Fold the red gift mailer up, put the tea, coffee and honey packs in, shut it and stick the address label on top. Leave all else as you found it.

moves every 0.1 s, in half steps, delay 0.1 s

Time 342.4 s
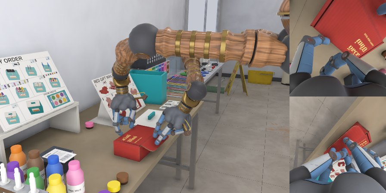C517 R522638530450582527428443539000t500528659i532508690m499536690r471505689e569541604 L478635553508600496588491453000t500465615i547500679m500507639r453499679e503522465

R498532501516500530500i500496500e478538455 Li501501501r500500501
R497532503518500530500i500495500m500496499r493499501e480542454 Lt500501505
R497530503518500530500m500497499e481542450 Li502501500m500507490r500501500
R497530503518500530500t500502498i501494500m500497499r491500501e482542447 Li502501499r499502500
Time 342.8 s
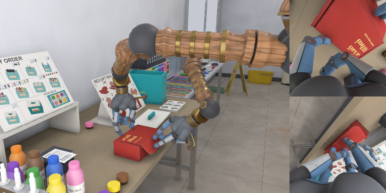C517 R521644530433565536443424531000t500528659i531508689m499537691r473503689e564549594 L478635553508600496588491453000t500465615i547500680m500507640r453500679e503522465

R497526503518502530500m500497499r494500501e484544448 Li502500498r498502499
R494520507518502530500i502494501m500498500r494500501e487540449 Lt500501506i502500498m500507490
R492516507518502530500i500494500m500499500r493499501 Lt500501507r496502500
R488514509518500530500r492499501e499548460
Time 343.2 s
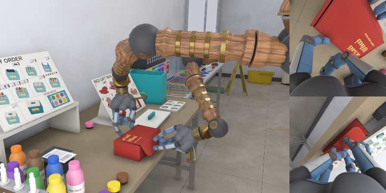C517 R520647531420543542462410521000t500528659i531506689m499537691r474504689e561558583 L478636553508600496588491452000t500465615i548500677m500507639r453500678e503523465

R494510507515500522500i502494501m500496499e504542477 Li498500502m500507490r499500502
Ri501495501r493500501 Li493500502r500500502
Rm500497499r492500501 Lt500501505r503500502
R497502503i504495501r494500501 Lt500501504i494500501r503501502
